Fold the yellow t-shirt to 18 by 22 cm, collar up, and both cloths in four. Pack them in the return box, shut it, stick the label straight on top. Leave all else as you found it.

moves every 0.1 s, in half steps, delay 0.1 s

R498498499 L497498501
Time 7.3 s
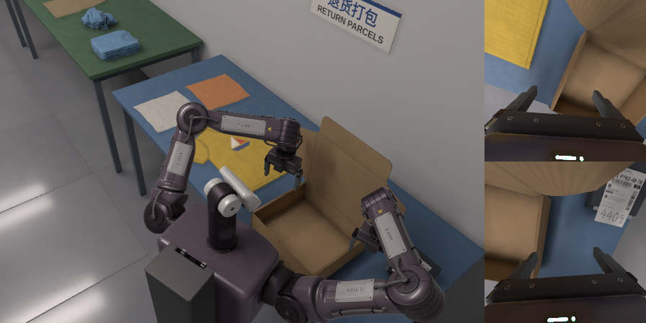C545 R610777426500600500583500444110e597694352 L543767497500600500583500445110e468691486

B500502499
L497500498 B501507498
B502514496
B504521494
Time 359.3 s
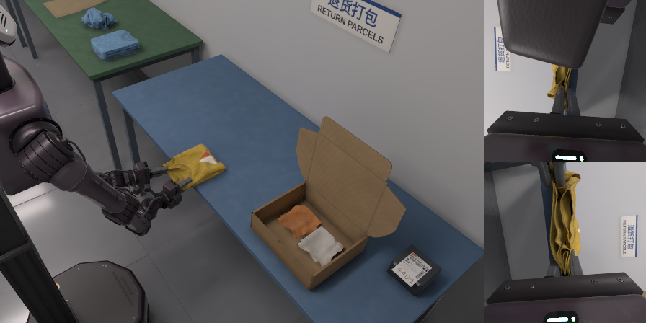C545 R456810533563508577507400505014e417741441 L430810548589509544493600494004e315749519

hold
R498498499500500500497
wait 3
R498498499500500500497
hold
hold
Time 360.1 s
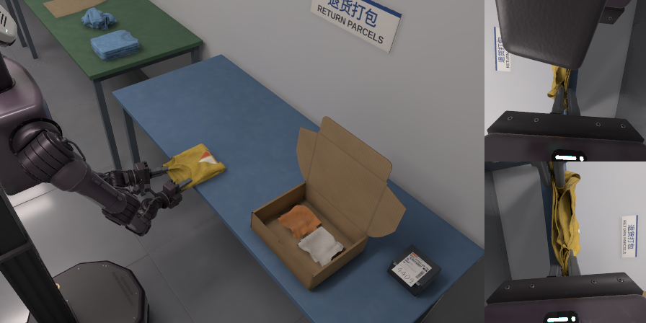C545 R456810533563508577507400505008e417741440 L430810548589509544493600494004e315749519

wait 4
L498498499500500500540
L498498499500500500540
L498500499500500500540
L498500499501500498540
L498498499501500498540
L498498499500500500540
L498498499500500500540
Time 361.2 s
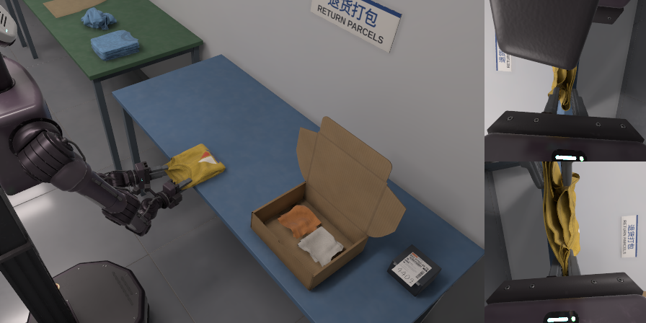C545 R456810533563508577507400505008e417741440 L430810548590508544493600495030e315749519

L498498499500500500540
L498498499500500500530
hold
hold
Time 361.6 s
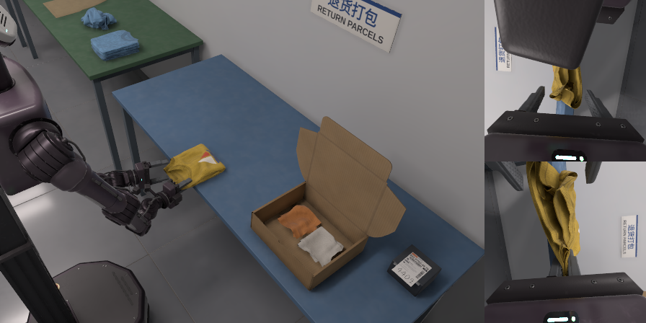C545 R456810533563508577507400505008e417741440 L430810548590509544493600494087e315749519

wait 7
L502498501
L505498503
L510498507
L512498508
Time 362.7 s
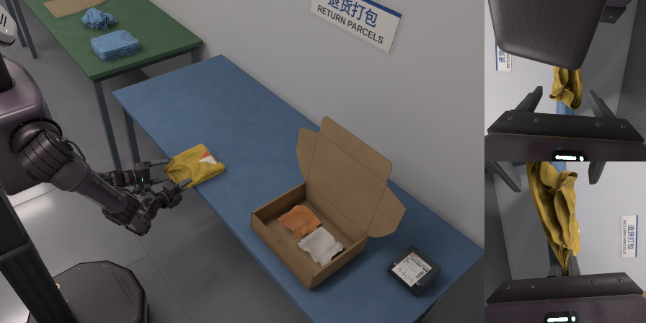C545 R456810533564508577507400505008e417741440 L431810548590509544493600494088e315749520

L515498510
L517498514
L517498514
L517498511
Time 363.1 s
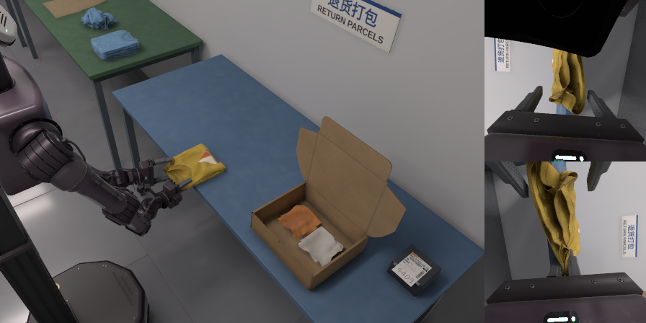C545 R456810533564508577507400505008e417741440 L435810551590508544493600495088e319749520

L516496508
L513498509
L509498508
L507498504
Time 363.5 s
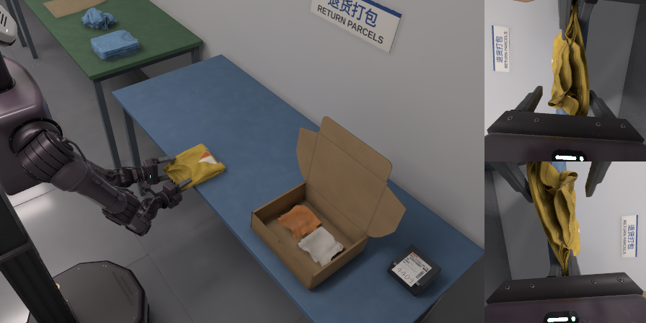C545 R456810533564508577507400505008e417741440 L438810553590509544493600494088e323749521

hold
hold
hold
L498498499500500500494
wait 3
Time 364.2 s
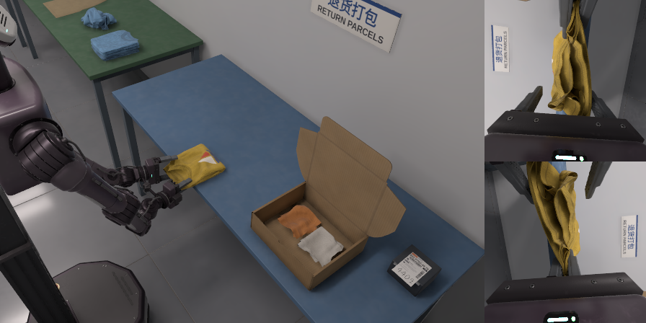C545 R456810533563508577507400505008e417741440 L439809554590509544493600494088e324748521

hold
L498498499500500500494
hold
L498498499500500500494
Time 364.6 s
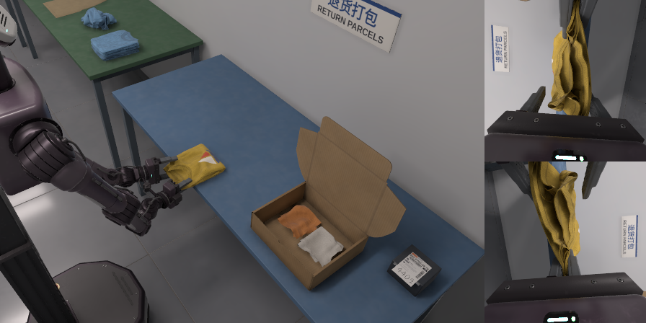C545 R456810533563508577507400505008e417741440 L439809554590509544493600494076e324748521

hold
L498498499500500500494
hold
L498500499500500500494
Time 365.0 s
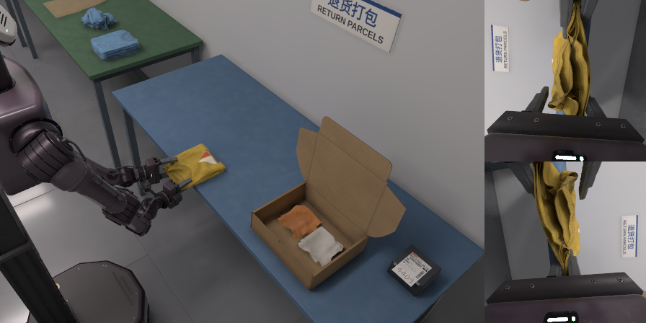C545 R456810533563508577507400505008e417741440 L439809554590509544493600494065e323748521

hold
L498498499501500498494
hold
L498496499500500500494
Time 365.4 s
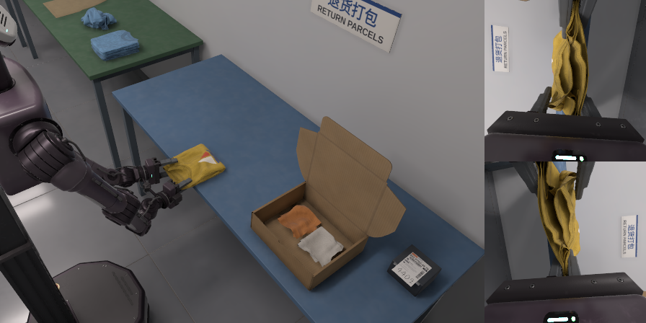C545 R456810533563508577507400505008e417741440 L439810554590508544493600495053e324748521

hold
L498500499500500500494
hold
L500498500500500500494
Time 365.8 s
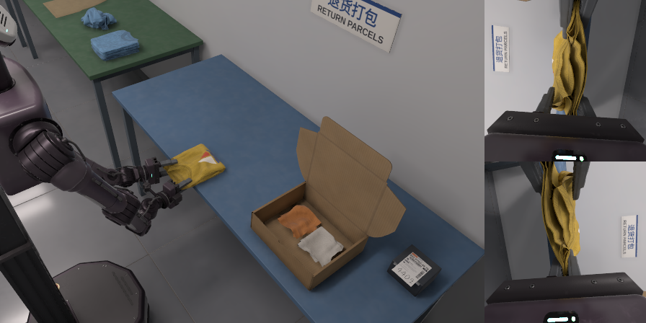C545 R456810533563508577507400505008e417741440 L439810554590509544493600495041e324748521

hold
L497498501500500500494
hold
L498498499500500500494
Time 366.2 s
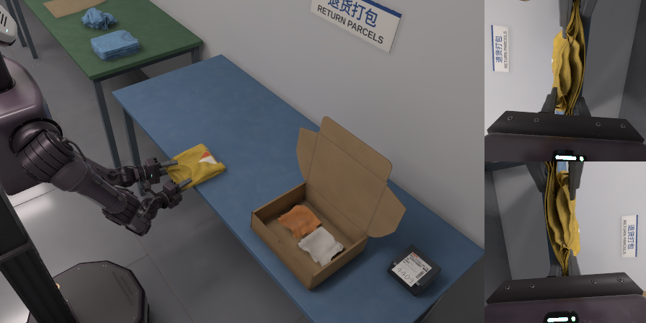C545 R456810533563508577507400505008e417741440 L439810554590509544493600494029e324748521

hold
L498498499500500500494
hold
L498498499500500500494
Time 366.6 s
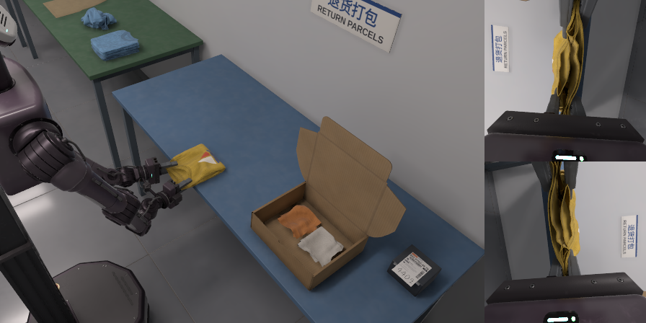C545 R456810533563508577507400505008e417741440 L439809554590509544493600494017e323748521

hold
L498500499500500500496
hold
L498498499500500500497
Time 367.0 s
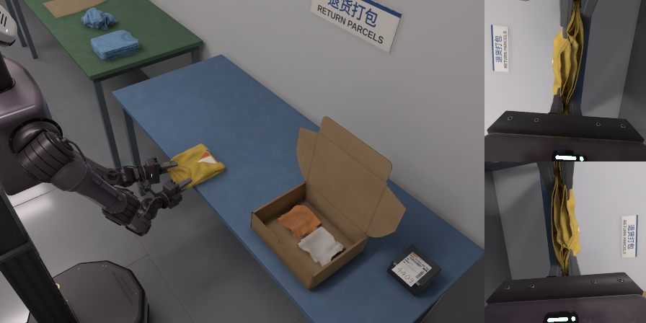C545 R456810533563508577507400505008e417741440 L439810554590509544493600494008e323748521

hold
hold
hold
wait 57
R500492500 L500492500
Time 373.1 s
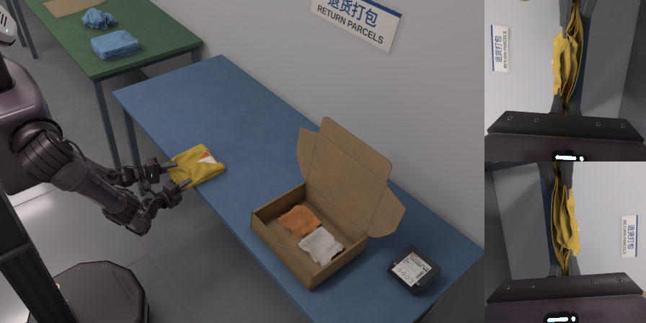C545 R456810533563508577507400505008e417741440 L439810554590509544493600494007e323748521

R502484501 L502482501
R504474501499500502500e544482489 L502474501499500502500
R506466502495500504500e556474485 L505466503498498503500
R508460506494500506500e557470480 L507462504496500507500
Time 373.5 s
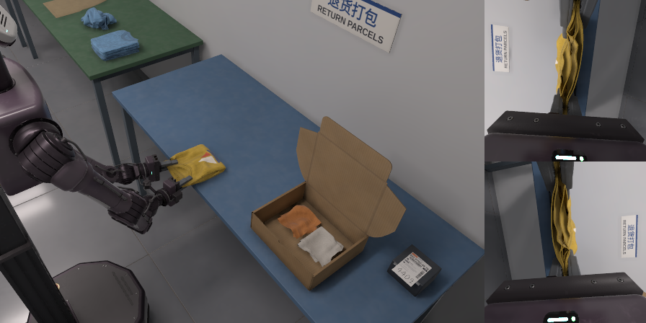C545 R457806533563510577508401506008e422739439 L440806555589510544492599494007e321749523

R510458507494500508500 L509456508493500507500
R509458508493500510500 L508456510492500509500
R510456509492500512500 L510456509493500510500
R512456511491500510500 L512458508493500510500
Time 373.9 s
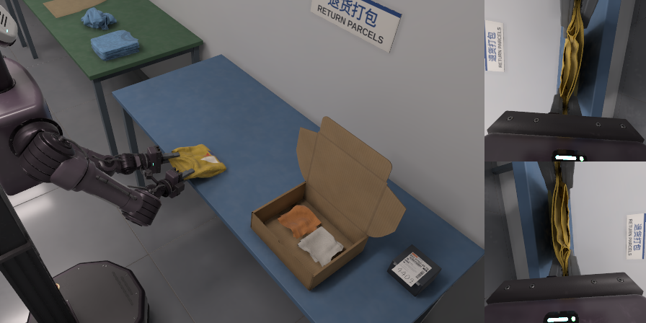C545 R459797535563518576515402512008e434732434 L442796557588519543485598488007e315748528

R513456509491500510500 L513458509491500510500
R510458509492500512500 L512458511491500510500
R510458509492500512500e534462485 L510456509491500510500
R512458511489500512500 L512456511489500512500
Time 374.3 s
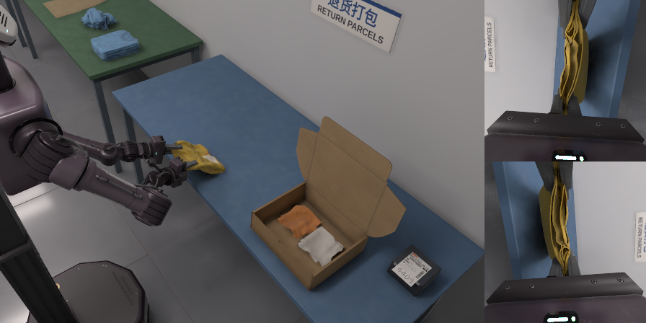C545 R462788538561529574523405518008e443725429 L445788559586529542477596482007e313746532

R514458512489500512500 L514456512488500514500
R512458511490500515500 L512458511488500514500
R513458509490500515500 L512458511489500512500
R512458508488500514500 L512458508491500513500
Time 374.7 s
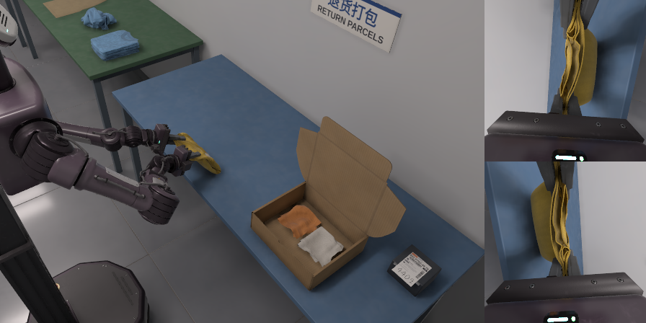C545 R465778540557541571533409526008e449717425 L449778561583541539467591474007e313745537

R507458507488498514500 L508458506490500515500
R504456505490498515500 L505456503488500514500
R500456500488500514500 L500456500488500514500
R497456498489500512500 L498454499489500512500
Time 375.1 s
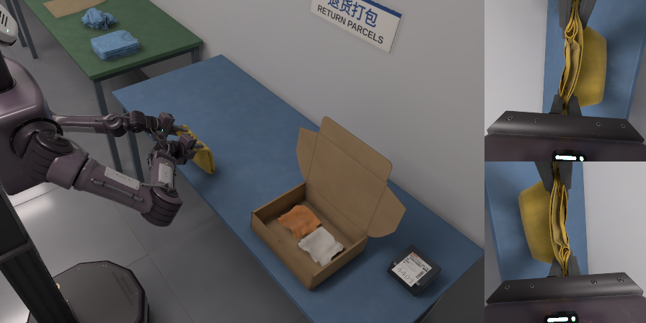C545 R467769542552552568542416533008e452712420 L450769563577553535458584467007e317744539

R496456499489500512500 L497454498489500512500
R496456499489500512500e504494505 L497454498489500512500
R497454498489500512500 L497454498491500510500
R495454497489500512500 L497454498491500510500
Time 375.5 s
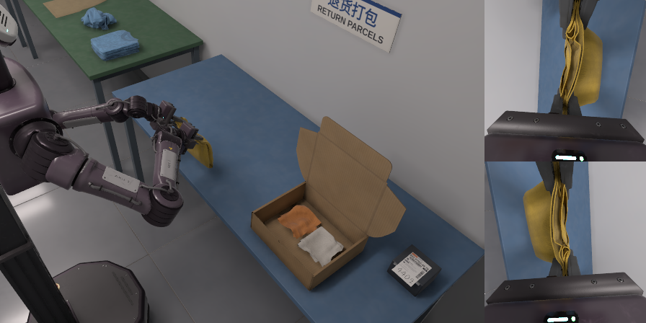C545 R467759542547562563550422539008e453710419 L450759563572562531450577460007e321744538

R493458496489500512500 L497454498491500513500
R495456497491498510500 L495454497492500512500
R495454497491500510500 L495452497492500509500
R492454494492500509500 L493454496492500509500
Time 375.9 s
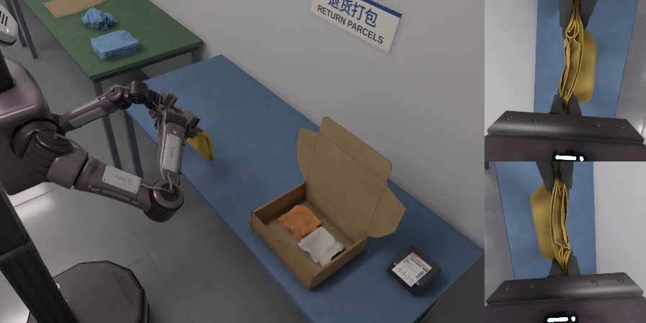C545 R467749541541570559556430544008e453711423 L450749562566570527444570456007e330745532

R490456493492500509500 L492456494493500510500
R492458494493500507500 L490458493494500508500
R492464494494500506500e509480530 L492462494494500506500
R492474494497500505500e508478520 L493474496495500504500
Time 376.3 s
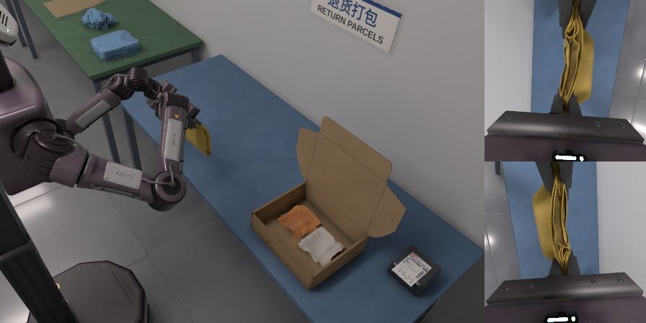C545 R465739540537575555560436547008e454709430 L448740561562575523440564452007e341744523

R493482496497500505500e508478513 L495482497498500503500
R497490498 L495488497
hold
L497500501
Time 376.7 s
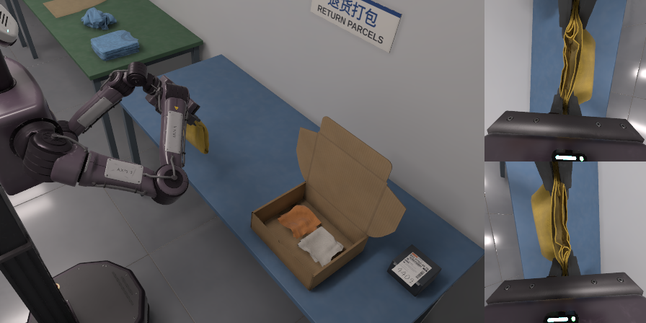C545 R465736539535577554562438548008e456705432 L448736560561577521439562451007e346743520

hold
hold
hold
hold
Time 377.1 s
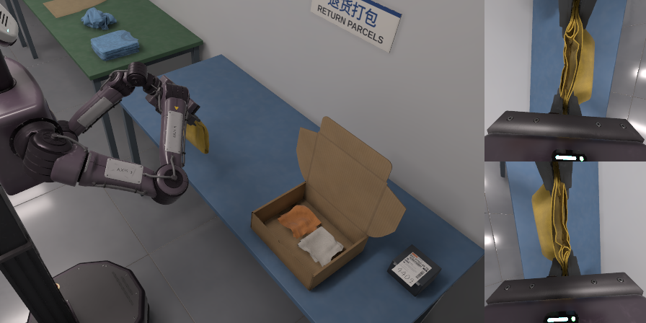C545 R465736539535577554562438548008e455705432 L448736561561577521439562451007e346743520

hold
hold
hold
hold
hold
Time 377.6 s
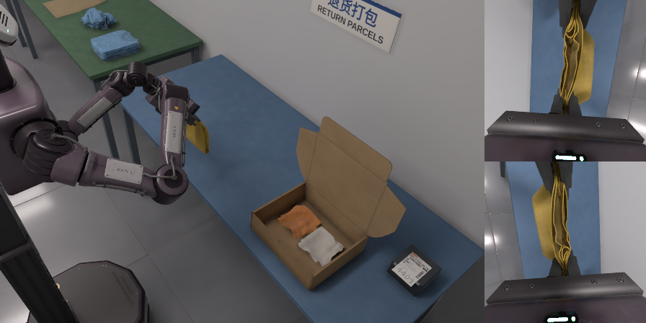C545 R465736539535577554562438548008e455705432 L448736561561577521439562451007e346743520

hold
hold
hold
B501498500
B502493500
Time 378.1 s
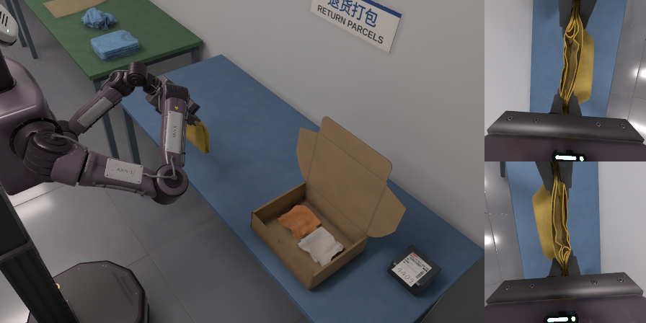C545 R465736539535577554562438548008e455705432 L448736561561577521439562451007e346743520

B504486500
R501498496 B506480500
B509474500
B510468500
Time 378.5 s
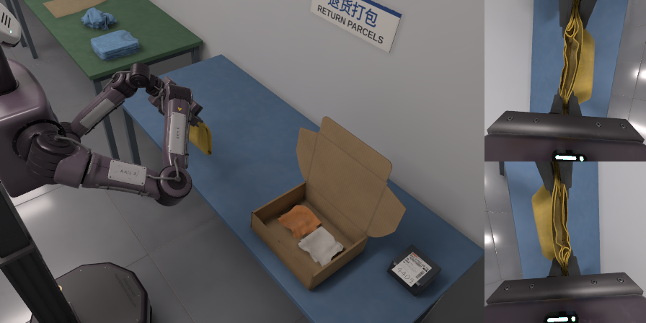C545 R469736537535577554562438548008e460705429 L452736558561577521439562451007e350743517

B512463501
B513458501
B515453500
B516450500
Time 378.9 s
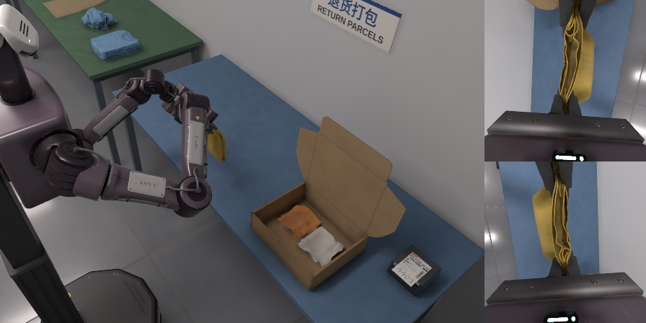C545 R483736527535577554562438549008e474705420 L466736549561577521439562451007e365743508

B517446501
B518443501
B519441500
B520439500
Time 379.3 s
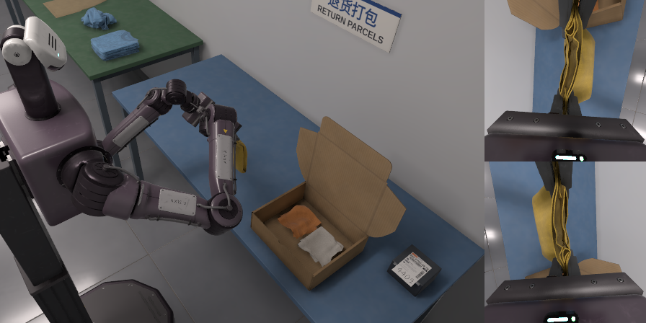C545 R504736514535577554562438549008e495705406 L487736535561577522439562451007e385743494

B520437501
B520437501
B520438500
B520438500
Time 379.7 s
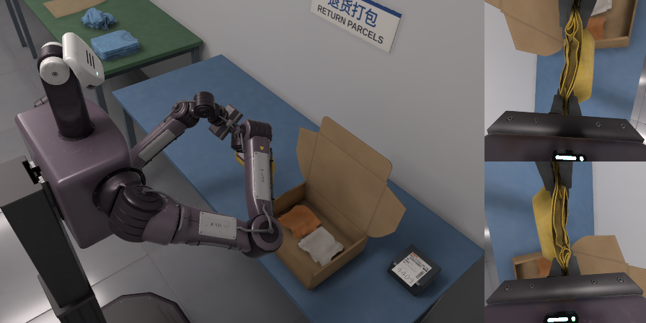C545 R529736498535577554562438549008e520705390 L512736519560577522439562451007e410743478

B519439501
B518441501
L496498499 B518444500
B517448500
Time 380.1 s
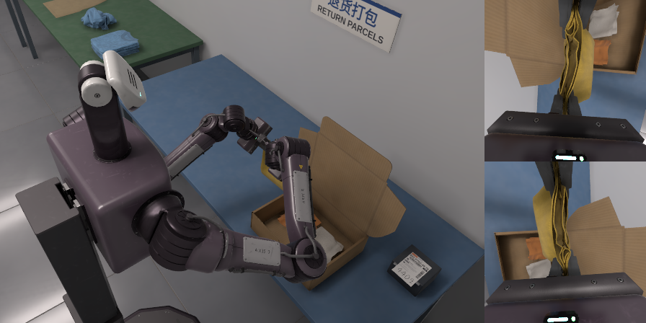C545 R552736482534577554561438549008e544705375 L536736503560577522439562451007e433743462

B516451501
B514455501
B513460500
B511466500
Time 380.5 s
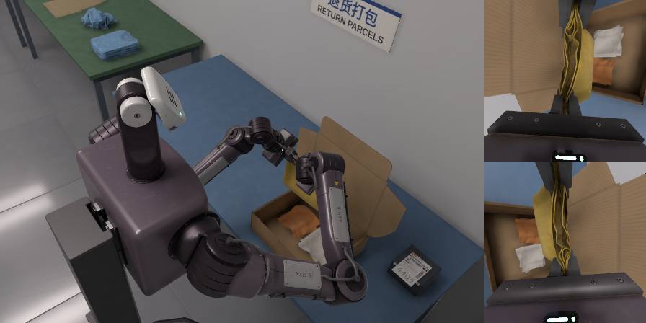C545 R572736469534577554561438549008e563705362 L555736490560577522439562451007e453743449

B509471500
B507476501
B506482501
B504489500
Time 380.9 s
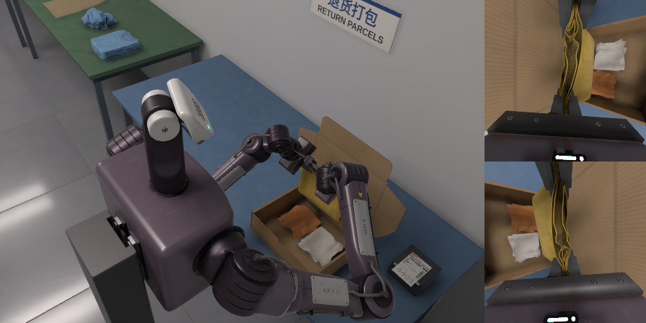C545 R584736461534577554561438549008e575705355 L567736483560577522439562451007e464743441

hold
hold
hold
hold
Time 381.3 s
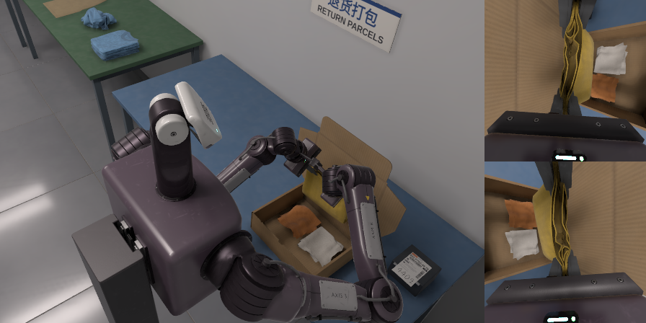C545 R586736460534577554561438549008e578705353 L569736481560577522439562451007e467743440

hold
hold
hold
hold
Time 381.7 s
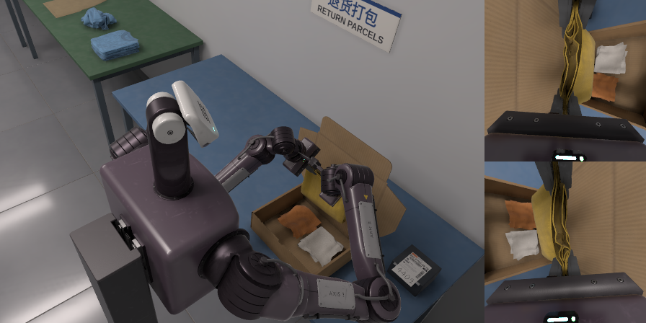C545 R586736460534577554561438549008e578705353 L569736481560577522439562451007e467743440

hold
hold
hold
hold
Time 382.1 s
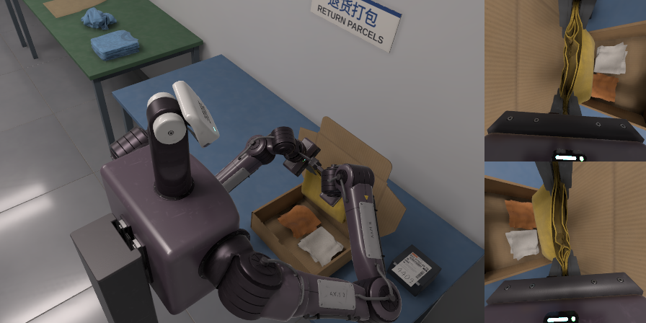C545 R586736460534577554561438549008e578705353 L569736481560577522439562451007e467743440

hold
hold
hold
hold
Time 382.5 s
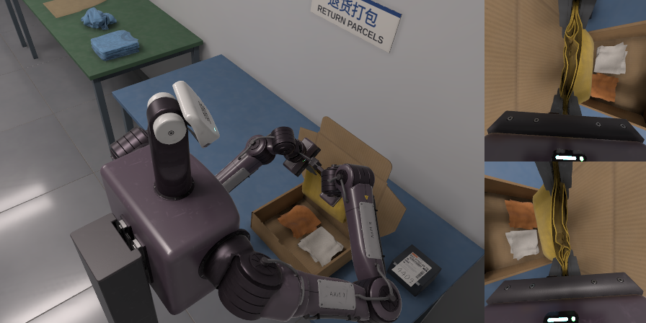C545 R586736460534577554561438549008e578705353 L569736481560577522439562451007e467743440

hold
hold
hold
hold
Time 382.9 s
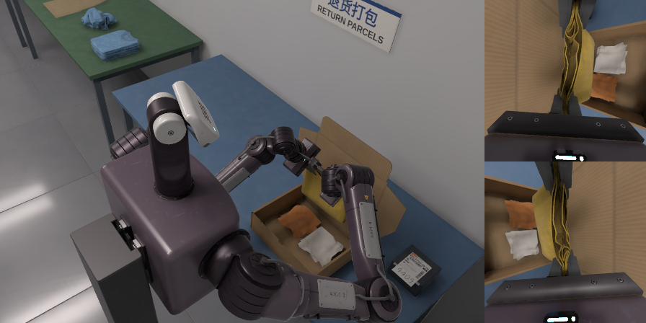C545 R586736460534577554561438549008e578705353 L569736481560577522439562451007e467743440

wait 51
R501502503 L501502503
R503508507499500502500 L504508508499500502500
R507514512498500503500 L508514513498502503500
R509518516498502503500 L510518517496502502500
R510522517496502502500 L512522518496502502500
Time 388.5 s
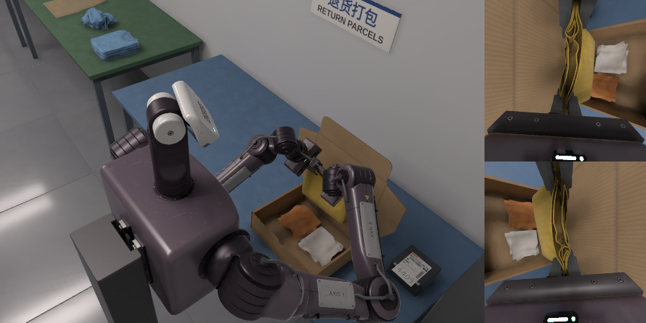C545 R587738462534577554562439549008e577705354 L570738483559578521438561451007e468743440

R510526514495500504500 L512526515497502505500
R508530510497500505500 L508530510497500505500
R506532506498502503500 L506532506498500503500
R502534504498502503500 L504534505498500503500
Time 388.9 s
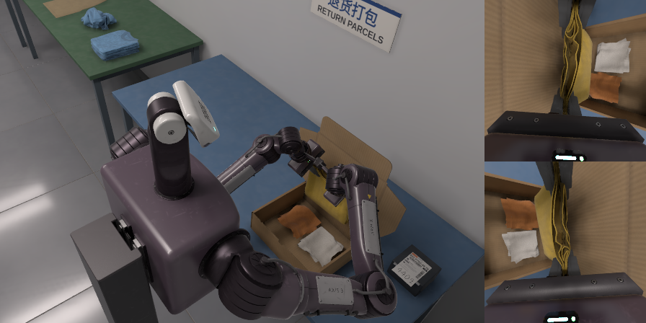C545 R590745465532580551564442550008e577706357 L573745486557580518436558450007e470741442

R502534504498500503500 L502534504
R503536502498500503500 L502536504498500503500
R502538501498500503500 L501538503
R500540500 L501538503496500502500
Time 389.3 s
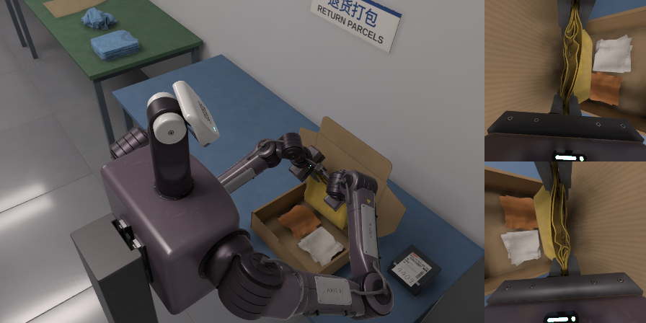C545 R591753466530582549566445551008e575708357 L575753487555582517434555449007e469742444

R498538499498500503500 L497540501
R497536498 L497536498498500503500
R493536496498500503500 L493536496
R490536493498500503500 L491536492498500503500
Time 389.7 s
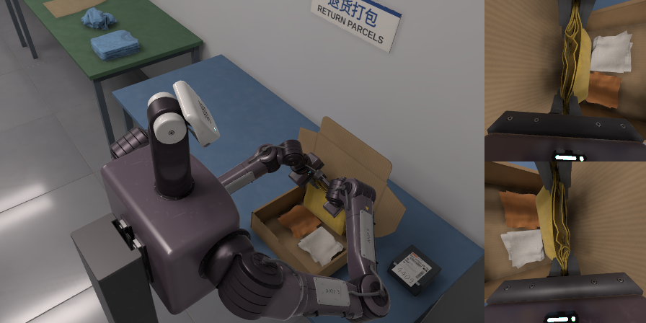C545 R592762466528583548567447552008e574711357 L575762488554583515433553448007e467742445

R487534491498500503500 L485536490
R485534487 L483532489498500503500
R483532486498500503500 L482530488
R481528485 L481530485499500502500
